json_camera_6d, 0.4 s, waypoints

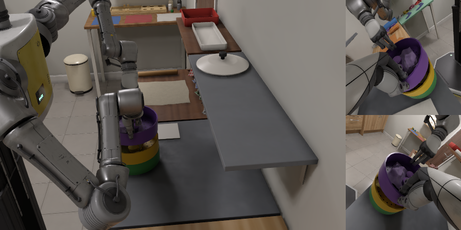R -153 72 1232, 2 84 54, -12 -53 84, 0, tips 18 45 134, 26 57 135, 10 58 135, -11 47 60. L -184 -38 1409, 2 84 53, -16 -52 84, 0, tips 17 -43 133, 25 -56 136, 8 -56 134, -11 -47 60. Base. Camera 919, -3 -84 -54
{"right": {"position": [-0.153, 0.072, 1.232], "rotation": [-0.992, 0.086, -0.088, -0.120, -0.534, 0.837], "gripper": 0.000, "thumb": [0.018, 0.045, 0.134], "index": [0.026, 0.057, 0.135], "middle": [0.010, 0.058, 0.135], "ring": [-0.011, 0.047, 0.060]}, "left": {"position": [-0.184, -0.038, 1.409], "rotation": [-0.986, 0.104, -0.128, -0.164, -0.525, 0.835], "gripper": 0.000, "thumb": [0.017, -0.043, 0.133], "index": [0.025, -0.056, 0.136], "middle": [0.008, -0.056, 0.134], "ring": [-0.011, -0.047, 0.060]}, "base": [0.000, 0.000, 0.000]}

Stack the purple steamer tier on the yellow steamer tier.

{"right": {"position": [-0.156, 0.074, 1.233], "rotation": [-0.992, 0.086, -0.088, -0.121, -0.532, 0.838], "gripper": 0.000, "thumb": [0.019, 0.069, 0.122], "index": [0.023, 0.046, 0.130], "middle": [0.005, 0.043, 0.126], "ring": [-0.011, 0.047, 0.060]}, "left": {"position": [-0.187, -0.036, 1.410], "rotation": [-0.986, 0.105, -0.127, -0.164, -0.526, 0.835], "gripper": 0.000, "thumb": [0.014, -0.068, 0.122], "index": [0.022, -0.041, 0.128], "middle": [0.006, -0.048, 0.130], "ring": [-0.011, -0.047, 0.060]}, "base": [0.000, 0.000, 0.000]}
